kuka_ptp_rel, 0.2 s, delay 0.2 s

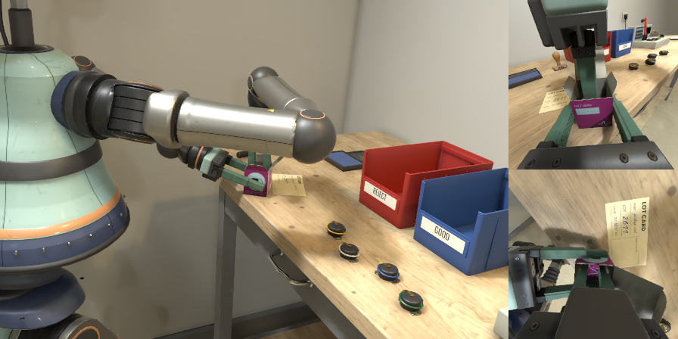R joints 68 85 -62 124 91 -95 32, 331 -363 26, 1 0 -100, 11 -99 0, 20. L joints 89 -23 -119 75 147 18 135, 331 -372 27, 13 -96 -26, -99 -13 -1, 55. Torso joints 307. Camera -696 -694 480, 88 29 -37, 34 -94 6

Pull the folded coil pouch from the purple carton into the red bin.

R: PTP_REL {A1 -0.04, A2 -0.03, A3 -0.03, A4 0.07, A5 -0.05, A6 0.04, A7 0.10}
R: GRIP(20.0)
L: GRIP(52.4)
